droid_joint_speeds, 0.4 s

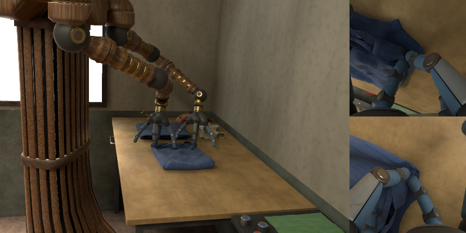R joints -48 67 -98 51 82 -94 13, 274 358 843, -1 -42 -91, 1 91 -42, 0, tips 0 -8 178, 115 0 177, 0 11 177, -115 0 177. L joints 86 78 -123 100 99 -54 -84, 489 455 844, 0 -43 -90, 2 90 -43, 0, tips 0 8 180, 116 0 177, 0 -11 180, -116 0 177. Torso joints 457. Base. Camera 669 -1361 1484, -16 95 -26, 98 18 7

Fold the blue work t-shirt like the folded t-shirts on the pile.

[-0.07, 0.02, -0.05, -0.08, 0.07, 0.04, -0.02, 1.00, 0.000, 0.000, 0.000, 0.000, 0.000, 0.000, 0.000, 0.000, 0.000, 0.000, 0.000, 0.000, 0.00, 0.02, -0.02, -0.04, 0.05, 0.01, -0.07, 1.00, 0.000, 0.000, 0.000, 0.000, 0.000, 0.000, 0.000, 0.000, 0.000, 0.000, 0.000, 0.000, 0.001, 0.000, 0.000, 0.000]
